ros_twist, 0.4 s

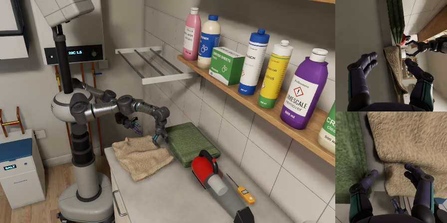R 360 -445 67, -1 0 -100, -99 -13 1, 43, tips 0 -28 96, 8 27 97, -8 27 97. L 331 -215 2, 47 -88 -5, -21 -17 96, 45, tips 0 29 96, 8 -28 97, -8 -28 97. Camera -66 -1328 843, 40 76 -51, 90 -43 6

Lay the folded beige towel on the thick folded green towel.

right_twist: {linear: {x: 0.000, y: 0.000, z: 0.000}, angular: {x: 0.00, y: 0.00, z: 0.00}}
right_gripper: {position: 0.044}
right_thumb: {thumb_x: 0.000, thumb_y: 0.000, thumb_z: 0.000}
right_index: {index_x: 0.000, index_y: 0.000, index_z: 0.000}
right_middle: {middle_x: 0.000, middle_y: 0.000, middle_z: 0.000}
left_twist: {linear: {x: 0.026, y: -0.101, z: -0.029}, angular: {x: -0.19, y: 0.32, z: 0.16}}
left_gripper: {position: 0.046}
left_thumb: {thumb_x: 0.000, thumb_y: 0.000, thumb_z: 0.000}
left_index: {index_x: 0.000, index_y: 0.000, index_z: 0.000}
left_middle: {middle_x: 0.000, middle_y: 0.000, middle_z: 0.000}
